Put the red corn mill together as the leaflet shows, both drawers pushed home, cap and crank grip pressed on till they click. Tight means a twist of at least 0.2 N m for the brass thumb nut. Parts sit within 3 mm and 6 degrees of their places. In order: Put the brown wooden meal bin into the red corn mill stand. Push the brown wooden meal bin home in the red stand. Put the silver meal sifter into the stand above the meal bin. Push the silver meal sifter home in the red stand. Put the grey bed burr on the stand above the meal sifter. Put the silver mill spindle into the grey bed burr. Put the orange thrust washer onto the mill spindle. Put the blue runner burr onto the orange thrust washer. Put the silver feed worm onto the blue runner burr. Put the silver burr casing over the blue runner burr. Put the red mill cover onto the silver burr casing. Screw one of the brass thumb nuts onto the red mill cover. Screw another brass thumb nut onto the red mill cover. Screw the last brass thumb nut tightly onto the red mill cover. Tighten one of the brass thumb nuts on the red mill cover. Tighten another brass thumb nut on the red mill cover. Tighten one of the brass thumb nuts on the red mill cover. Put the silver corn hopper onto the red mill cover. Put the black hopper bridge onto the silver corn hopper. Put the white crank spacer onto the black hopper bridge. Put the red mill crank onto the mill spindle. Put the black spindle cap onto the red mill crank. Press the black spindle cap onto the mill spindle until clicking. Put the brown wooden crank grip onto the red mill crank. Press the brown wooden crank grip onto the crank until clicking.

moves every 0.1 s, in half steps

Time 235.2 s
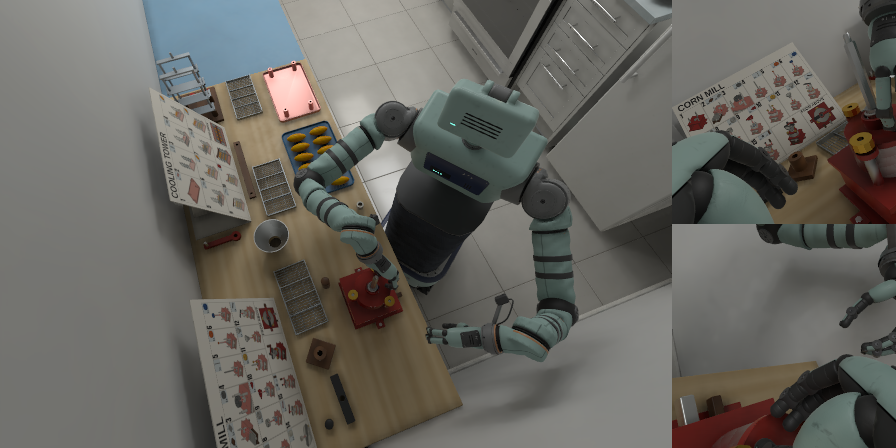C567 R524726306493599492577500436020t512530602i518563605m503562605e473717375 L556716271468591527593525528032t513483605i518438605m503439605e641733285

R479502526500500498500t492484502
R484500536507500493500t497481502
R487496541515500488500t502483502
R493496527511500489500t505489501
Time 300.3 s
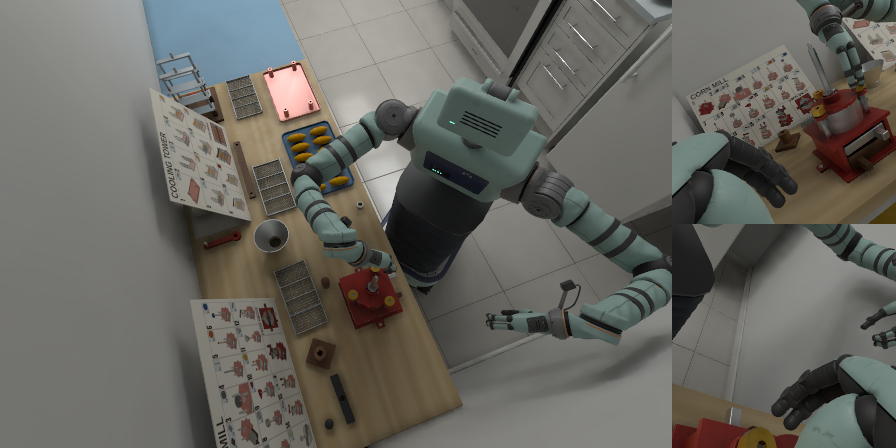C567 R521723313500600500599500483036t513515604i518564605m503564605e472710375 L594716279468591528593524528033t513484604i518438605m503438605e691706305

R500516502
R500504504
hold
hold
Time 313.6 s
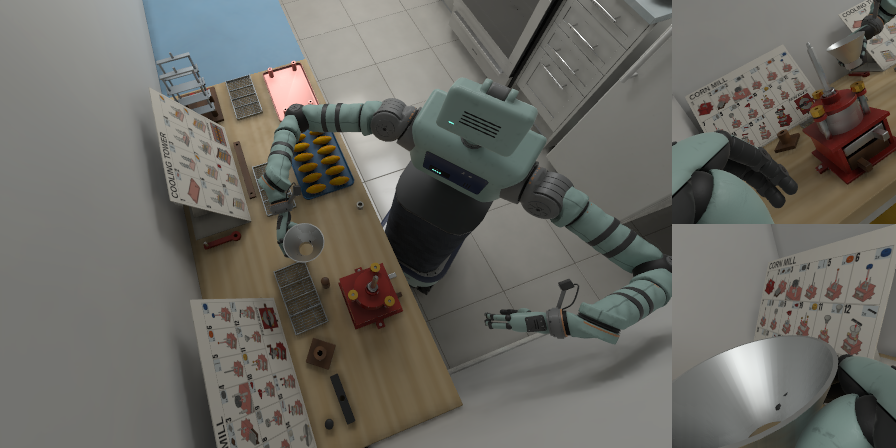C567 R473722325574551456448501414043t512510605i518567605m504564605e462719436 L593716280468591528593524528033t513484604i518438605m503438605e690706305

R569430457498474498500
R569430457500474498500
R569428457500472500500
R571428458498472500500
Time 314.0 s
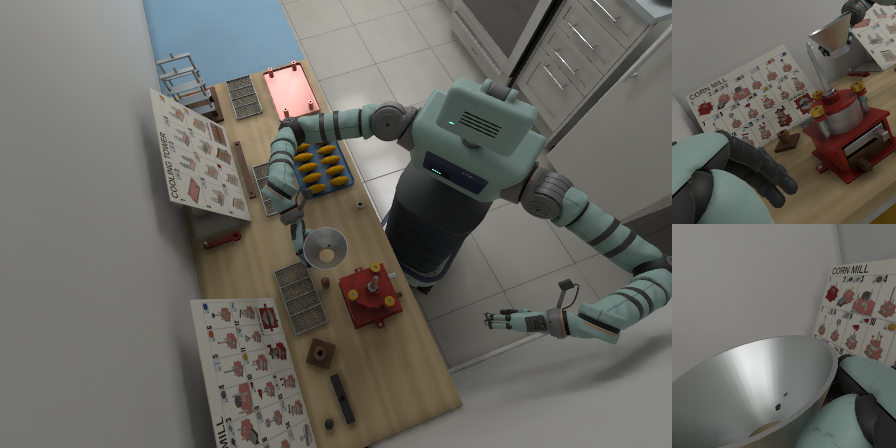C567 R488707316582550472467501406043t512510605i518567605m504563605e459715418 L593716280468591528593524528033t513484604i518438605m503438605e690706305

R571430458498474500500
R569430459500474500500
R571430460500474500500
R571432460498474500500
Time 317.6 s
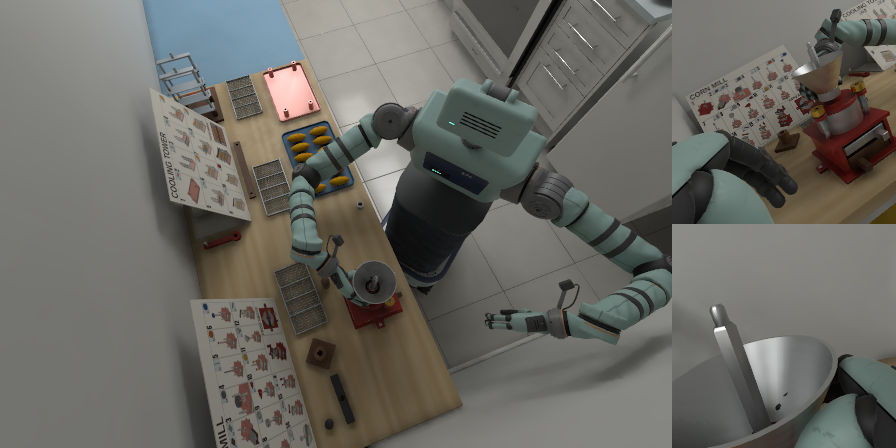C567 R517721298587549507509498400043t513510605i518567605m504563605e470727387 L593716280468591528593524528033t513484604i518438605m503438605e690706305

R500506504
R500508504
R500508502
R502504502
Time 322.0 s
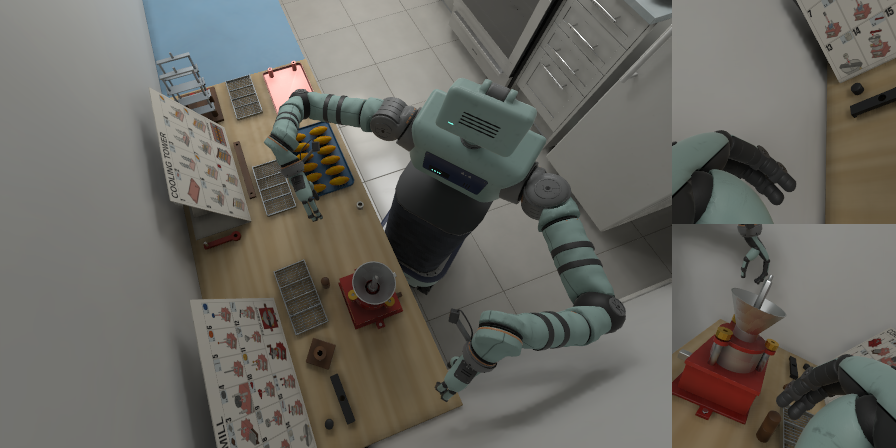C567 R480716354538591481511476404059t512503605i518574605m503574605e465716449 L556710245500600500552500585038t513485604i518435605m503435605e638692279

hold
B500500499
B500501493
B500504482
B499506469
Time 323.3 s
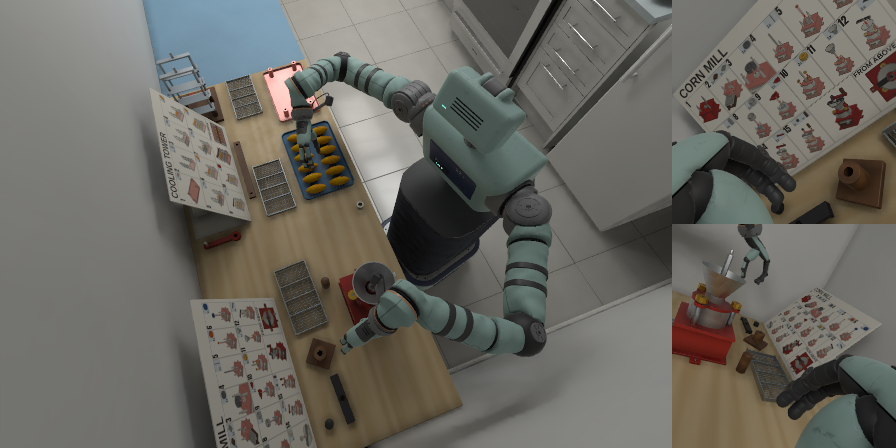C567 R477716399527591468472476407059t512503605i518574605m503574605e501716492 L503710269500600500582500557038t513485604i518435605m503435605e592692267

B499512436
B499511444
B499509454
B499506465
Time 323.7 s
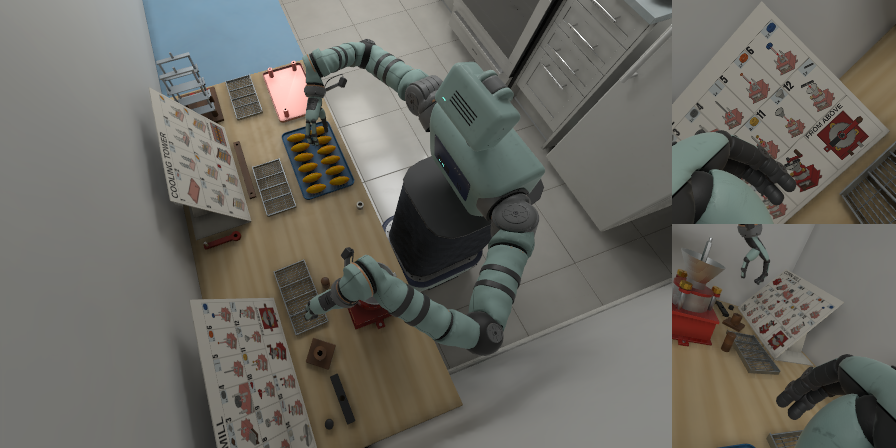C567 R482716418521591464456476414059t512503605i518574605m503574605e521716505 L485710285500600500591500542038t513485604i518435605m503435605e571692267

B500504477
hold
hold
hold
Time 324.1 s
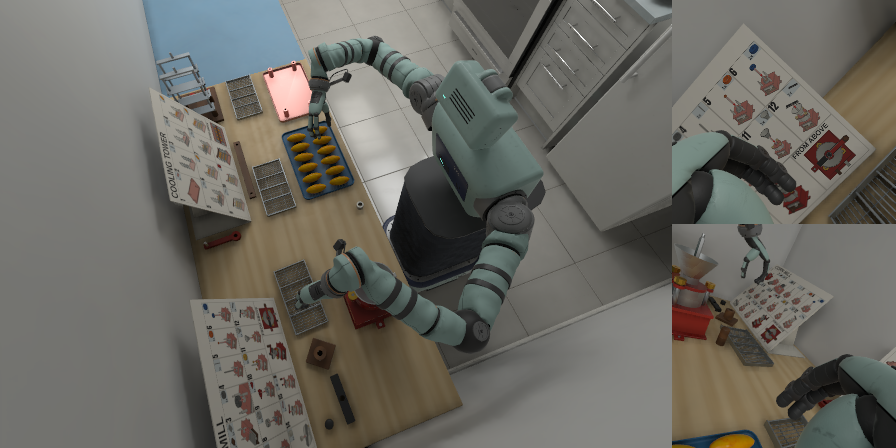C567 R483716422519591463452476416059t512503605i518574605m503574605e526716508 L480711289500600500592500538038t513485604i518435605m503435605e566692268

hold
hold
L508506485
L514516467
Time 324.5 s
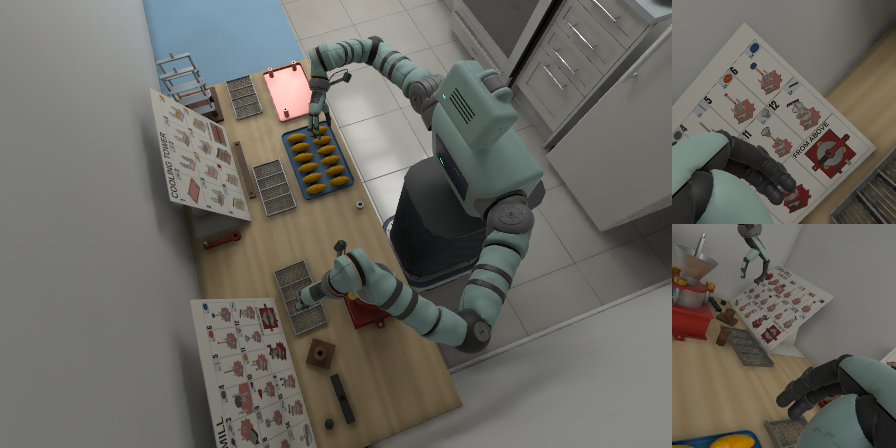C567 R483716422519591463452476416059t512503605i518574605m503574605e526716508 L481711288500600500592500538038t513485604i518435605m503435605e567692267

L522526450
L525534436
L528540427
L531542423
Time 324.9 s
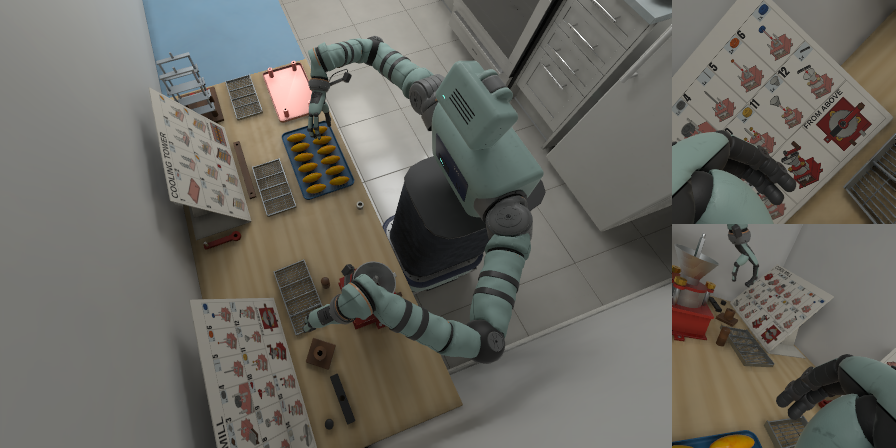C567 R483716422519591463452476415059t512503605i518574605m503574605e526716508 L486719274500600500592500538038t513485604i518435605m503435605e576696263

L531542421
L531544421
L531544421
L531542423
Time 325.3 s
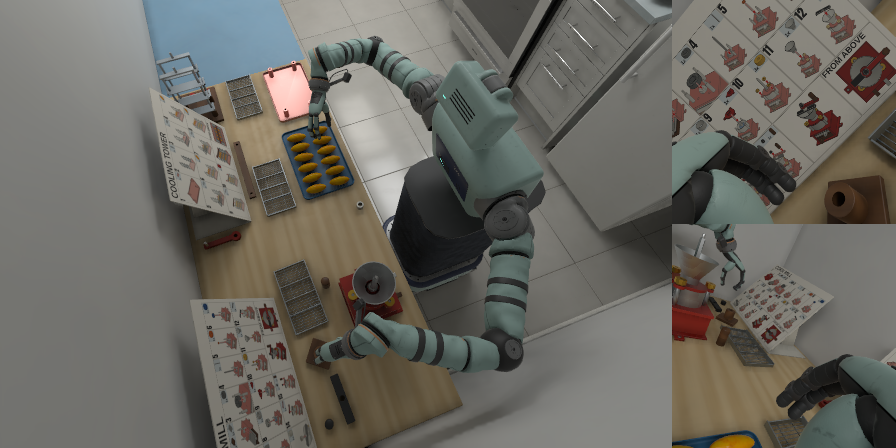C567 R483716422519591463452476416059t512503605i518574605m503574605e526716508 L492729257500600500592500538038t513485604i518435605m503435605e587700259

L531542423
L529542423
L526536430
L523532442
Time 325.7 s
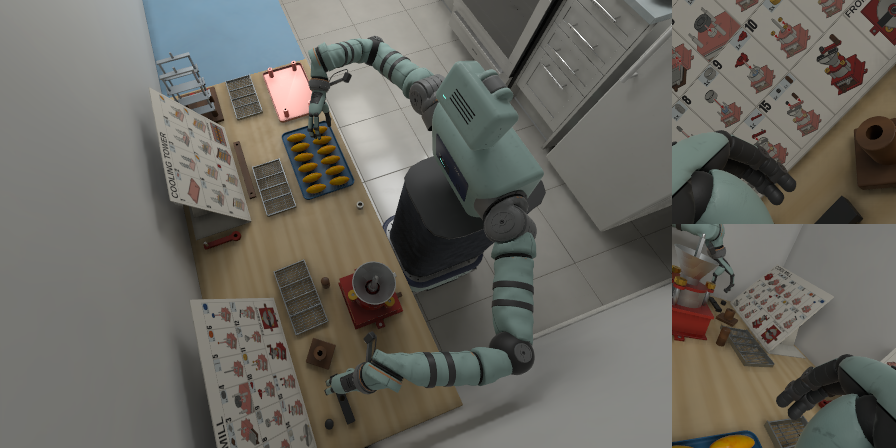C567 R483716422519591463452476415059t512503605i518574605m503574605e526716508 L498739240500600500592500538038t513485604i518435605m503435605e593704258

L519522458
L513514473
L508506487
hold
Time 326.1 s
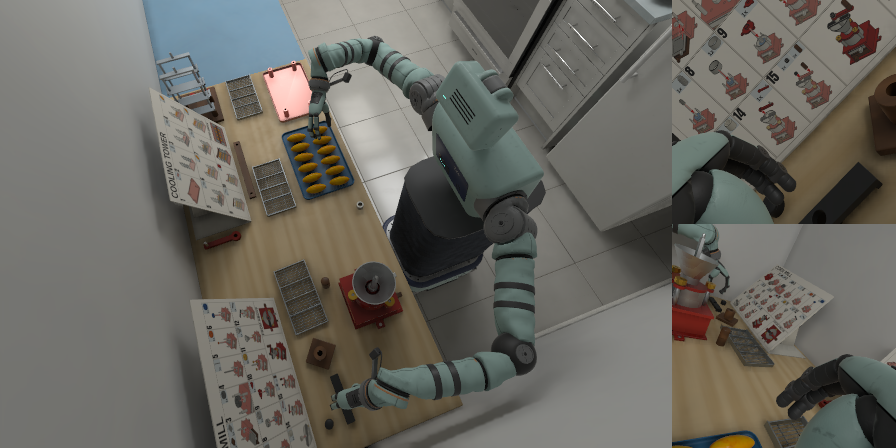C567 R483716422519591463452476415059t512503605i518574605m503574605e526716508 L501743233499600500592501538038t513485604i518435605m503435605e595705258

hold
hold
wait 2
L500496502
hold
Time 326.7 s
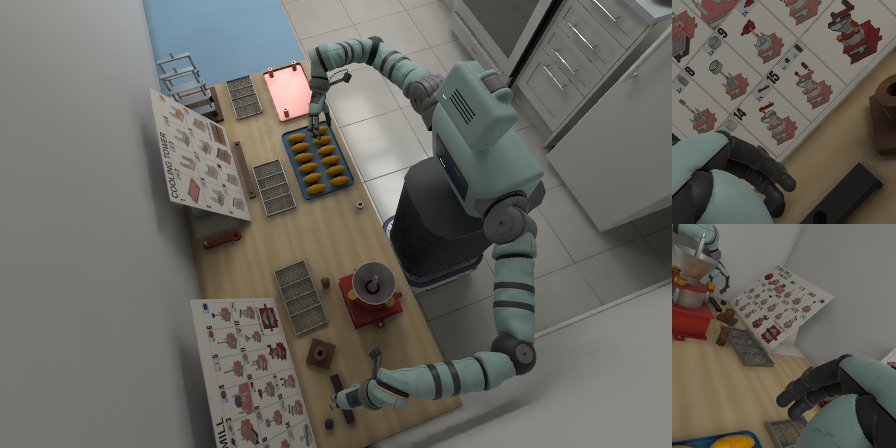C567 R483716422519591463452476415059t512503605i518574605m503574605e526716508 L501743233500600500592500538038t513485604i518435605m503435605e595705258

L502496502
hold
hold
L494510495
L487526489500498498500
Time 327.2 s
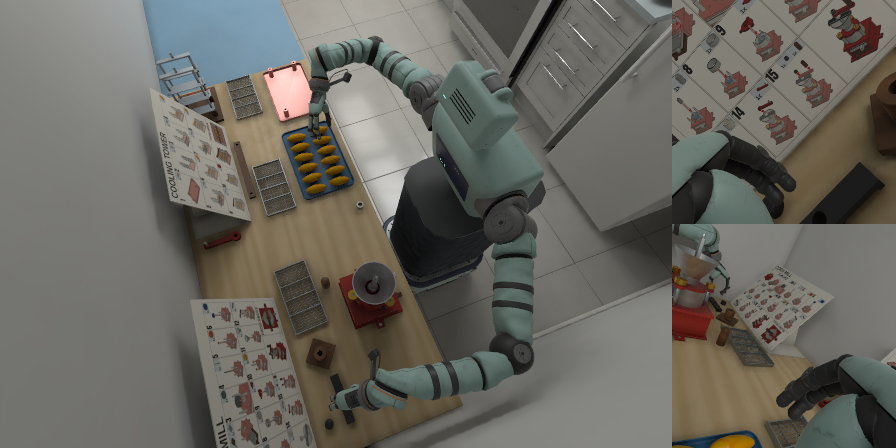C567 R483716422519591463452476415059t512503605i518574605m503574605e526716508 L500745232500600500592500539038t513485604i518435605m503435605e594706258

L485532488
L487530491
L495530493
L498530498
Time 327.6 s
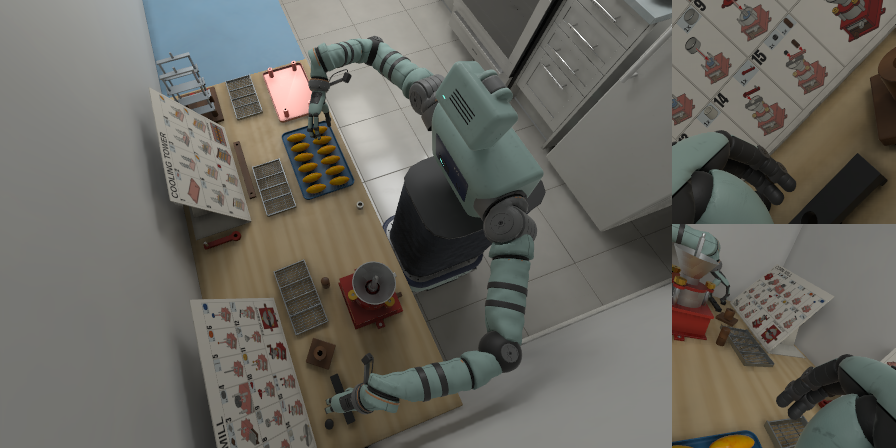C567 R483716422519591463452476415059t512503605i518574605m503574605e526716508 L497753230501600500592499539038t513485604i518435605m503435605e590710259

L502528500
L502524502
L502514500
L502502500
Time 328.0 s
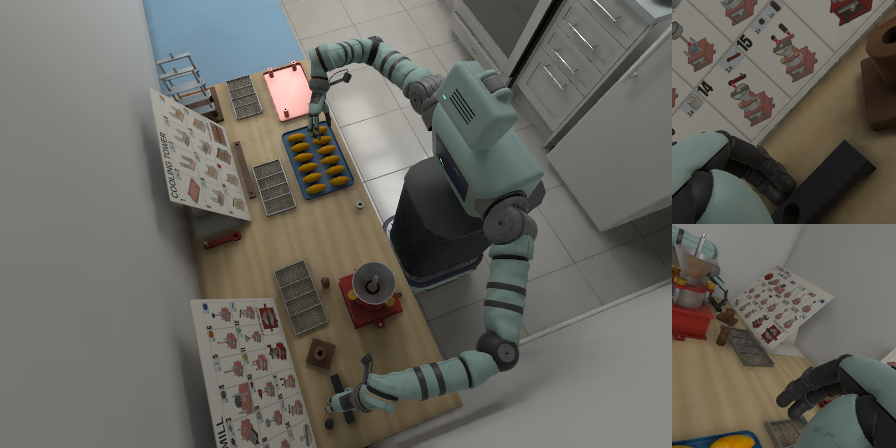C567 R483716422519591463452476415059t512503605i518574605m503574605e526716508 L497758230501600500592499539038t513485604i518435605m503435605e589713259

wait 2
Lt500497500i500503500m500503500
Lt500495500i500505500m500505500
hold
Lt500496500i500505500m500505500
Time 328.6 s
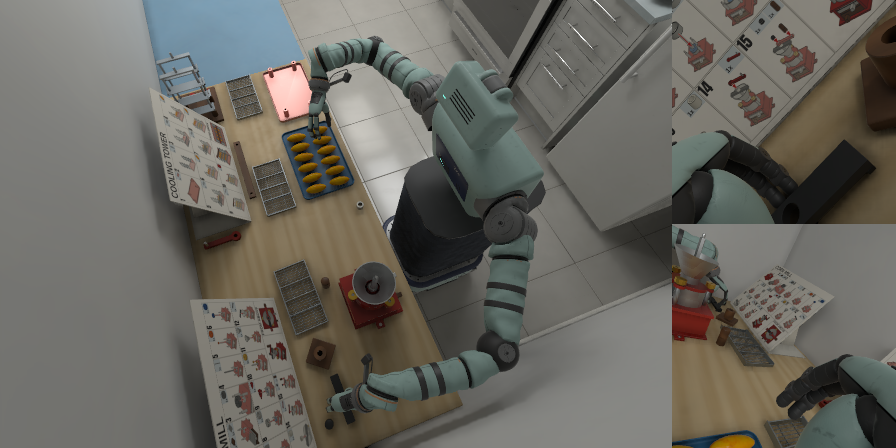C567 R483716422519591463452476415059t512503605i518574605m503574605e526716508 L497758230500600500592500539030t513482604i518439605m503439605e590713259

Lt500496500i500505500m500505500
Li500505500m500505500
Lt499497500i500505500m500505500
Lt499499500i500505500m500505500
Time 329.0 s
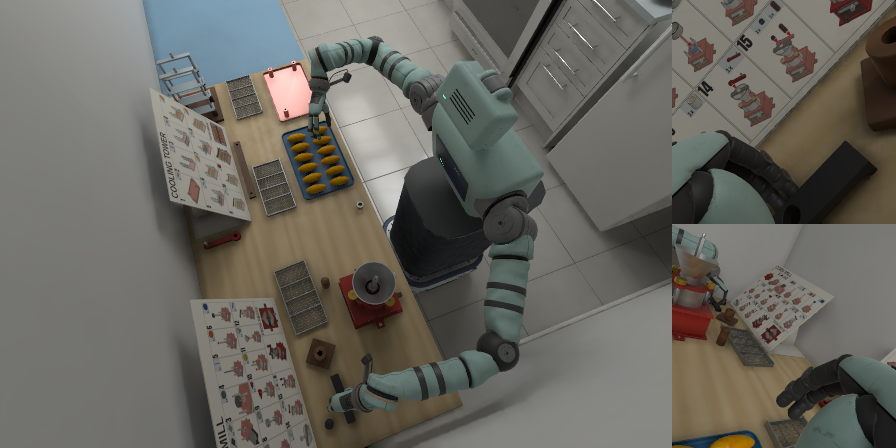C567 R483716422519591463452476415059t512503605i518574605m503574605e526716508 L497758230500600500592500539022t513479604i518444605m503444605e590713259

Lt500498500i500501500m500501500
Lt501492498i500503499m500501499
Lt501486496i499506497m500502498
Lt501486496i499507497m501504498
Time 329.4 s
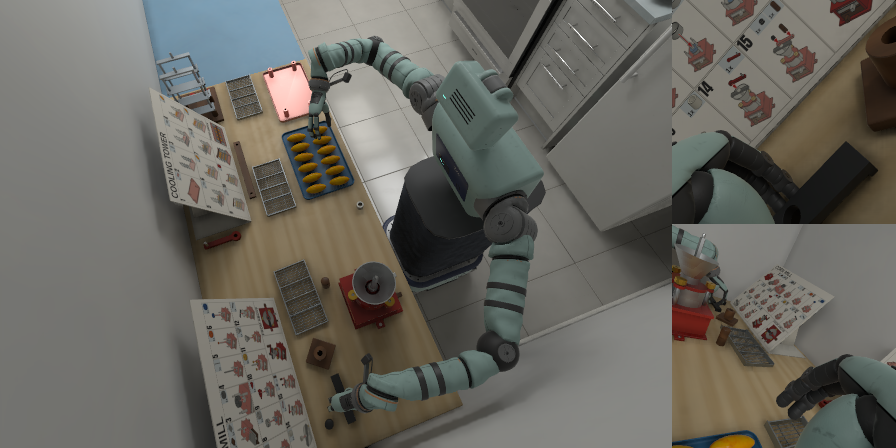C567 R483716422519591463452476415059t512503605i518574605m503574605e526716508 L497758230501600500592500539020t513478604i518445605m503445605e590713259

Lt501487496i499509497m501506498
hold
Lt501488497i500509498
Lt501487497
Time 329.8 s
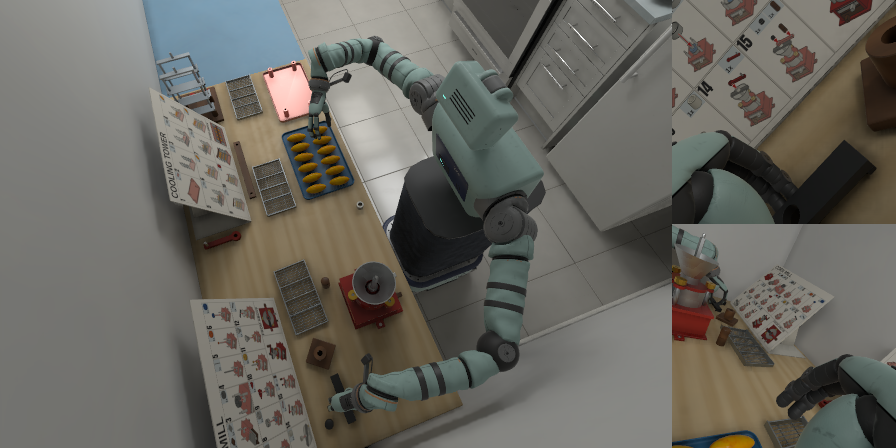C567 R483716422519591463452476415059t512503605i518574605m503574605e526716508 L497758230500600500592500539020t513477604i518446605m504445605e590713259

hold
L502490502
L502482502
L502470504
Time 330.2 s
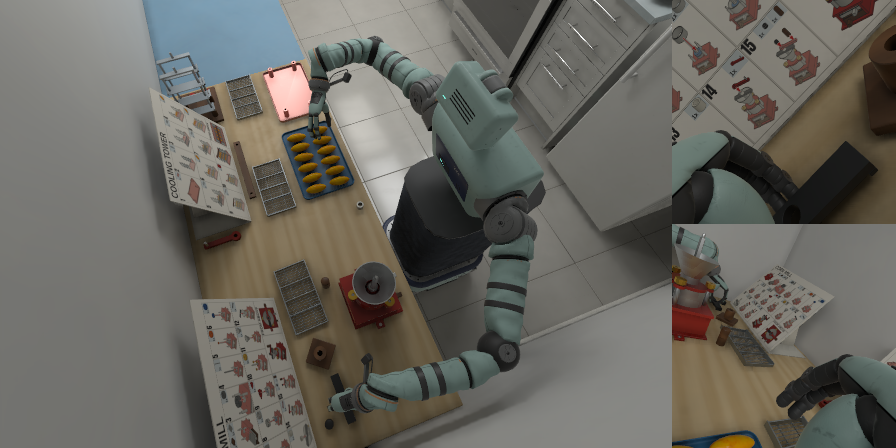C567 R483716422519591463452476415059t512503605i518574605m503574605e526716508 L497756230501600500592500539020t513478604i518446605m504445605e590712259

L501460512
L501450526
L502438540500502500500
L500426552
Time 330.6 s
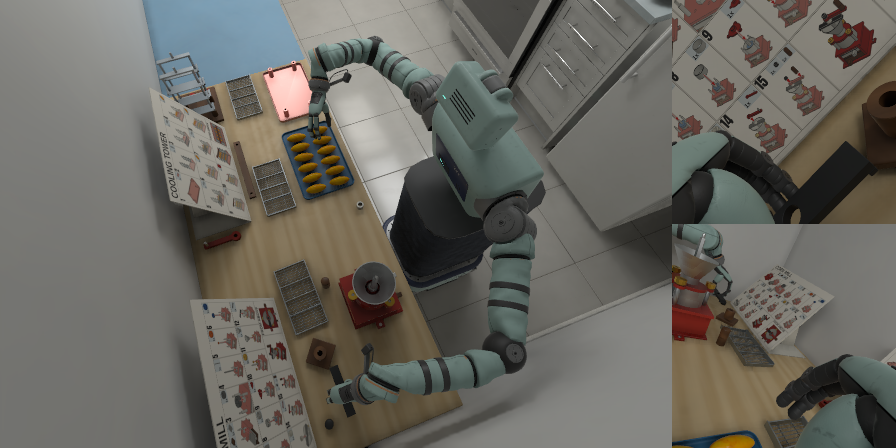C567 R483716422520591463452476415059t512503605i518574605m503574605e526716508 L497744237500600500592500539020t513478604i518446605m504445605e591707258

L500420558
L499416562
L499416562502502500500
L499416560
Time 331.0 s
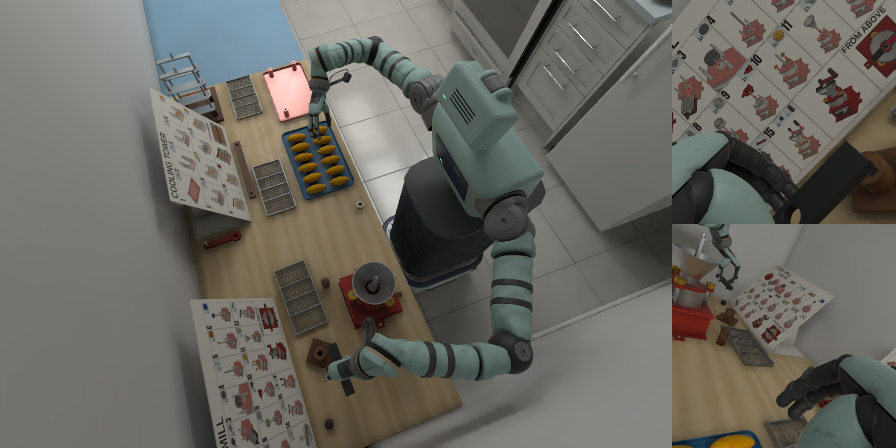C567 R483716422520591463452476415059t512503605i518574605m503574605e526716508 L496726251500600500593500538020t513478604i518446605m504445605e591700258

L499416560
L499416560
L499416560500502500500
L499416562
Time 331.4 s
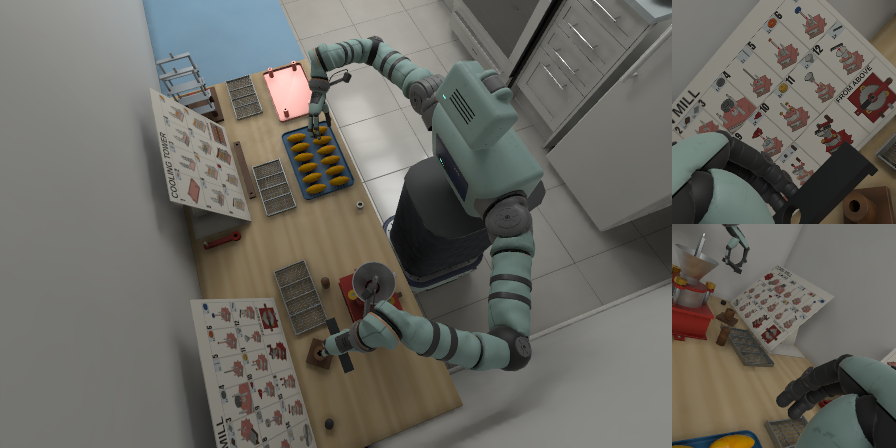C567 R483716422519591463452476415059t512503605i518574605m503574605e526716508 L495708264500600500593500537020t513478604i518446605m504445605e586692260

L501418563
L511428562
L523438565500502500500
L535454564
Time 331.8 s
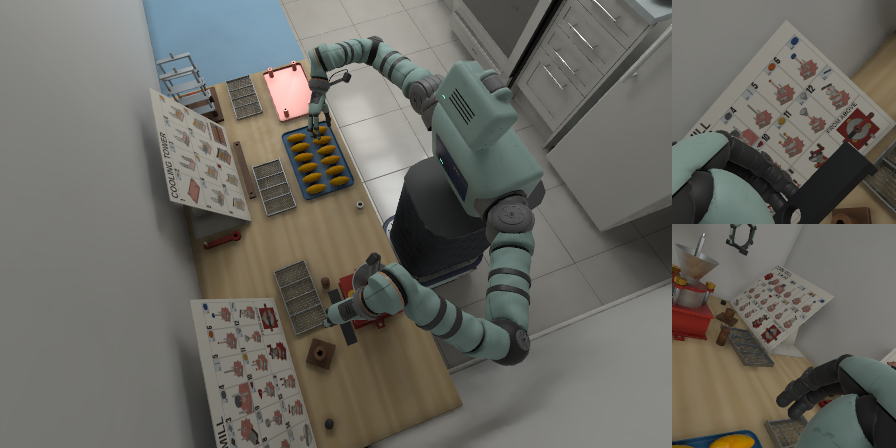C567 R483716422520591463452476415059t512503605i518574605m503574605e526716508 L498693278500600499593500537020t513478604i518446605m504445605e582684262

L546468559
L552482554
L555492550502502498500
L555496546
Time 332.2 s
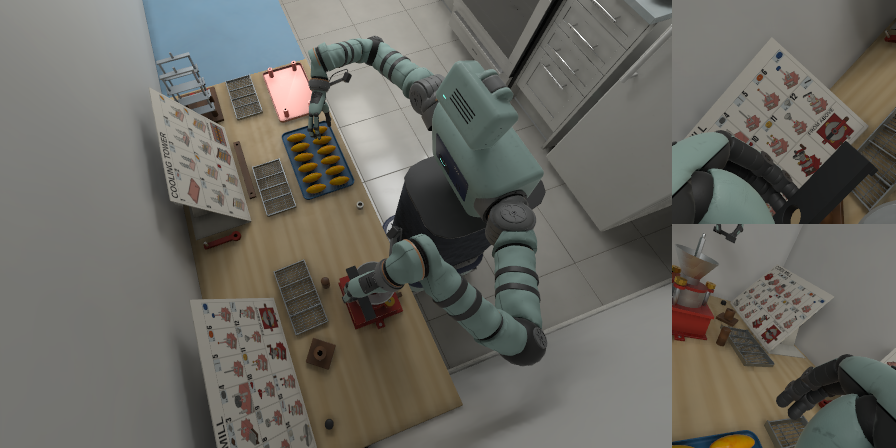C567 R483716422520591463452476415059t512503605i518574605m503574605e526716508 L509690290500600500593500536020t513478604i518446605m504445605e587679262

L553498544
L544498537
L531498526
L517498512
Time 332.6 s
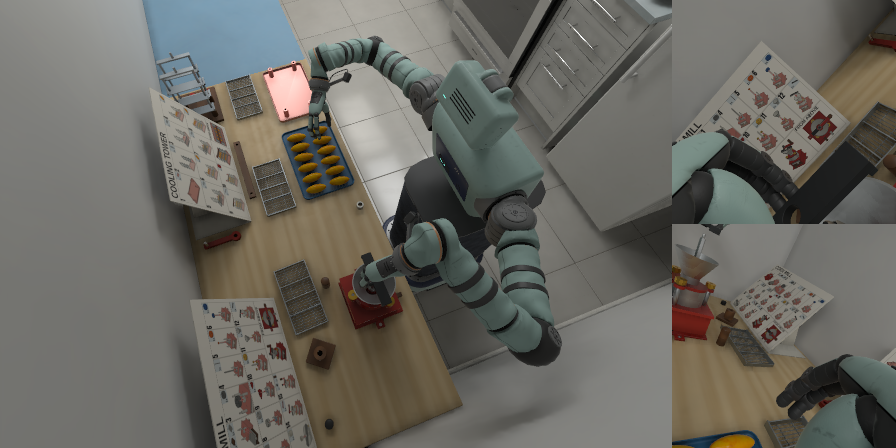C567 R483716422520591463452476415059t512503605i518574605m503574605e526716508 L517690297500600500593500536020t513478604i518446605m504445605e592676262

Lt502486497m499504499
L502498500
hold
L504498502
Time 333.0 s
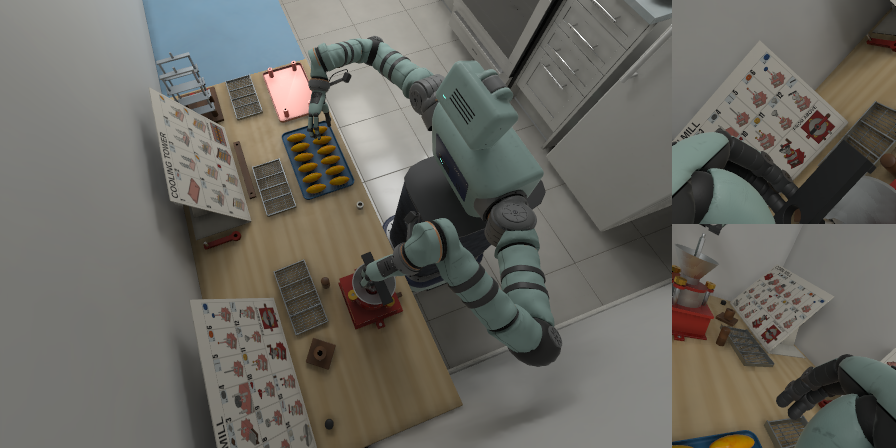C567 R483716422520591463452476415059t512503605i518574605m503574605e526716508 L518691298501600500593499536020t514477605i518445605m503445605e592676262

L503502506500502500500
L503508512500504498500
L503510510
L502512504
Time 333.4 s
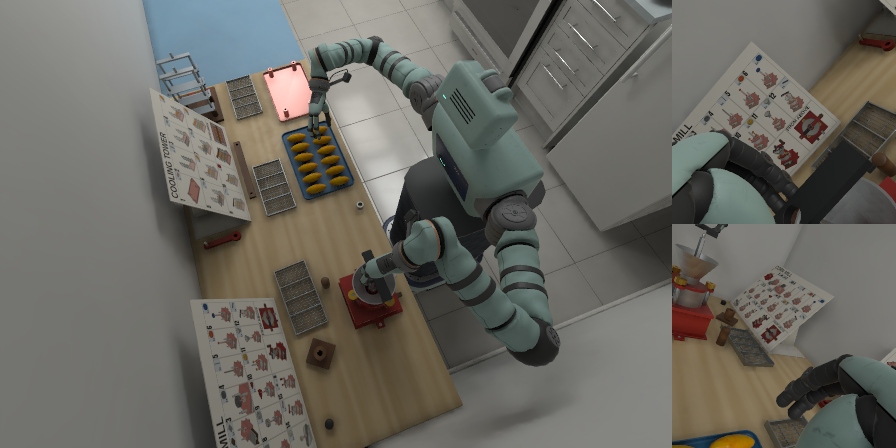C567 R483716422520591463452476415059t512503605i518574605m503574605e526716508 L518693300502600500594498534020t514477605i518445605m503445605e592676262

L502514500
L504518500
L504520500
L502518500
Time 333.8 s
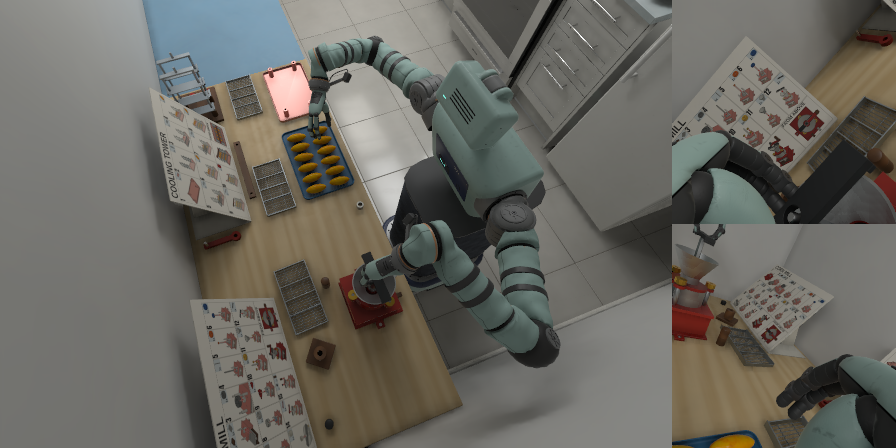C567 R483716422519591463452476415059t512503605i518574605m503574605e526716508 L518698300502600500594498534020t514477605i518445605m503445605e593678261

L502510500
hold
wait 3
Lt500487496
L502496498
